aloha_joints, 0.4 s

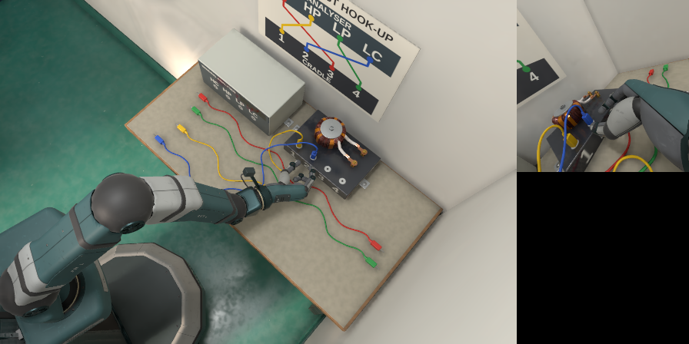R joints 7 47 111 -52 78, 729 -50 69, 80 49 -34, 52 -85 0, 11, tips 15 28 124, 15 65 125, 6 43 75. Torso joints 555. Camera 427 -319 1087, 18 30 -94, 84 -54 -2
[0.128, 0.820, 1.930, -0.902, 1.358, 0.12, 0.015, 0.028, 0.124, 0.015, 0.065, 0.125, 0.006, 0.043, 0.075, 0.555]

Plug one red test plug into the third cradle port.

[0.128, 0.813, 1.941, -0.906, 1.358, 0.11, 0.016, 0.028, 0.124, 0.015, 0.065, 0.125, 0.006, 0.043, 0.075, 0.555]
